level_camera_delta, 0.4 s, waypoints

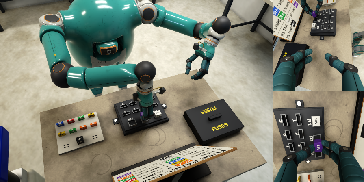R 43 721 442, 3 100 -8, 33 -8 -94, 15, tips 0 -17 145, 12 15 146, -12 16 146. L 260 662 613, -42 78 -45, -43 27 86, 32, tips 0 25 145, 12 -24 147, -12 -24 147. Base. Camera 814, 1 79 61, 100 -1 0

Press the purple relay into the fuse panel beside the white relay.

R506506502500500499485t500535479i500472485m500472486 L499500500500500500501t500500500i500500500m500500500 B500500500
